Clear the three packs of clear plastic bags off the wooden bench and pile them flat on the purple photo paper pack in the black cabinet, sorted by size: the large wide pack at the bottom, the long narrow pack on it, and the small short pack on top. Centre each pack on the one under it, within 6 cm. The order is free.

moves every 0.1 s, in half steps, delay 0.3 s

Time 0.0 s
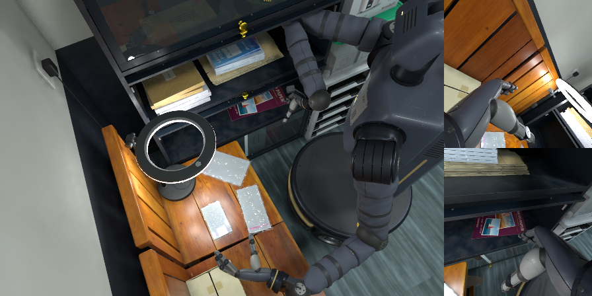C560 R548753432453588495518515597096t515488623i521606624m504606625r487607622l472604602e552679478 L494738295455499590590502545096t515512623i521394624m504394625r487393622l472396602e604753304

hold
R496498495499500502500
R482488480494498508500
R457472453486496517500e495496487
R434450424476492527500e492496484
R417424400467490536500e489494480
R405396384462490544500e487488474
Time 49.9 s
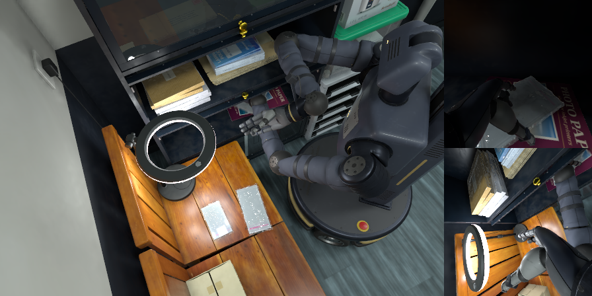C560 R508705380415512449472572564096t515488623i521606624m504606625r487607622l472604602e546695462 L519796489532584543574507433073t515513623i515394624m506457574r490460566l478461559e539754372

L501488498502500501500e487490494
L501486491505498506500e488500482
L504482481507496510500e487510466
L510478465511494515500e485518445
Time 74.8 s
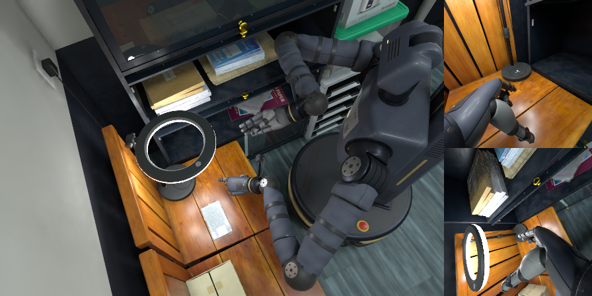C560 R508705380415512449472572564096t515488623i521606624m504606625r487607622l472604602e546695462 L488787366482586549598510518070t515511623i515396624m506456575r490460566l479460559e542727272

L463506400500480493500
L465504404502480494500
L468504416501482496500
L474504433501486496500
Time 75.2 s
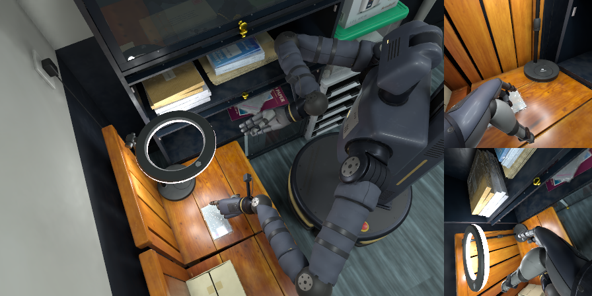C560 R508705380415512449472572564096t515488623i521606624m504606625r487607622l472604602e546695462 L481788346480586546595505531070t515511623i515396624m506456575r490460566l479460559e546719266

L484502460500492497500
hold
hold
hold
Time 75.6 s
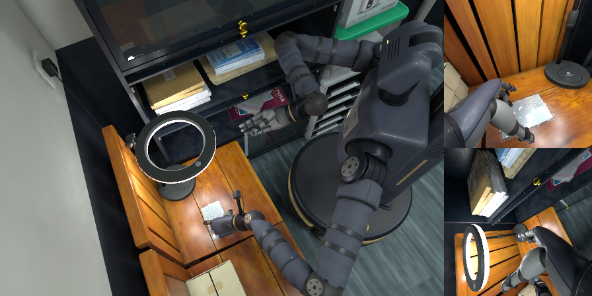C560 R508705380415512449472572564096t515488623i521606624m504606625r487607622l472604602e546695462 L474789330478587545591501542070t515511623i515396624m506456575r490460566l479460559e550712262

hold
L495526511
L491550520499500502500
L491562520e478548524
L492558514500498503500
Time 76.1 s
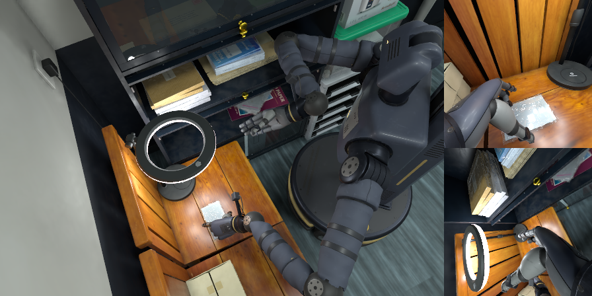C560 R508705380415512449472572564096t515488623i521606624m504606625r487607622l472604602e546695462 L474789329478587544591502542070t515511623i515396624m506456575r490460566l479460559e550711262

R502500501 L494546508
L500534503
L502518501
hold
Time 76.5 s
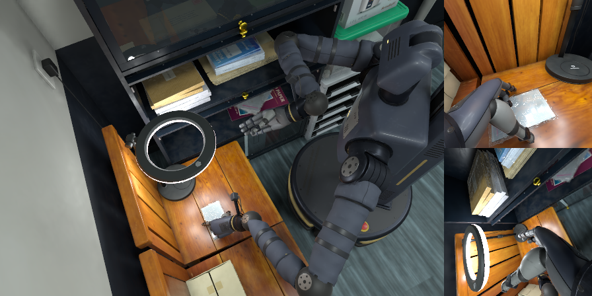C560 R508705380415512449472572564096t515488623i521606624m504606625r487607622l472604602e546695462 L472802333476586544591503542070t515511623i515397624m506456575r490460566l479460559e547720266

L502514504497500500500t496496501
Lt495496501
L503512502t494495501
Lt495488502i499504501
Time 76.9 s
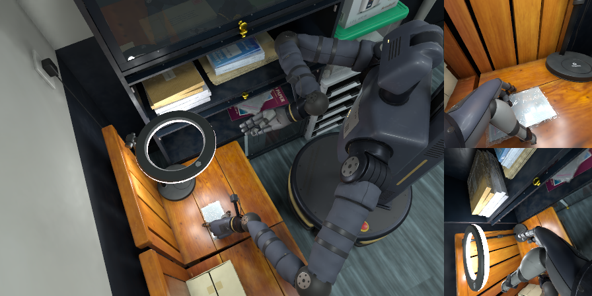C560 R508705380415512449472572564096t515488623i521606624m504606625r487607622l472604602e546695462 L471804333477586545591502542073t519514622i515396624m506456575r490460566l479460559e546722267

Lt496481502i499512501
Lt497481502
Lt497482502i500511500
Lt496485500i500513500
Lt495486500i500515500
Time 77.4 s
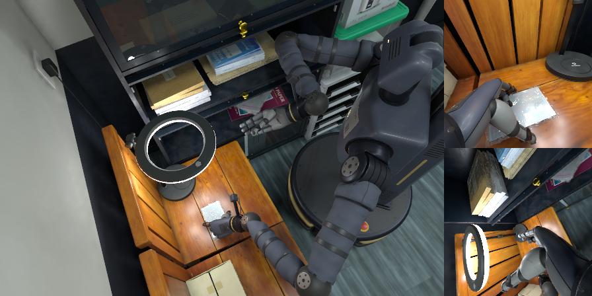C560 R509705380415512449472572564096t515488623i521606624m504606625r487607622l472604602e546695462 L472803333477586545591502542066t518509623i515400625m506456575r490460566l479460559e546722267

Lt494487500i499515501
Lt493496500i499505501
Lt494479500i500521500m500500498r500499499
Lt496461495i503537495m500500497r500500497l500500498
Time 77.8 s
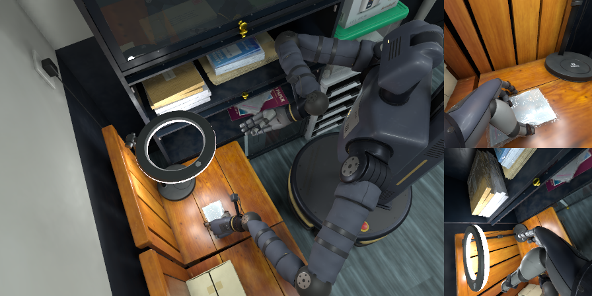C560 R509705380415512449472572564096t515488623i521606624m504606625r487607622l472604602e546695462 L472803334477586545591502542053t521500624i516408625m506456575r490460566l479460559e546722267

Lt498447489i505550488
Lt497454488i505549487m500500497r500500497l501500497
L510514507t497466487i504551484m500500497r500500497
L516510516t499482492i502549481m500500497l501499498
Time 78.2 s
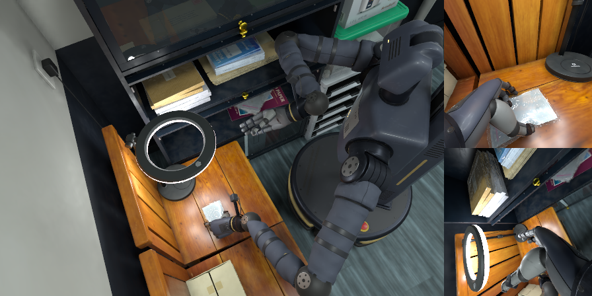C560 R508705380415512449472572564096t515488623i521606624m504606625r487607622l472604602e546695462 L471803333477586545591502542036t523485624i516412625m506456573r490460564l479460558e546722267

L517506517i501549481m500500497r500500497l500500498
R500500500 L520506514t498491496i503550480m500500497l500500498
L521504512t499492496i506551480m500500497r500499497l500500498
L521502512t499492496m500500497r500499497l500499498
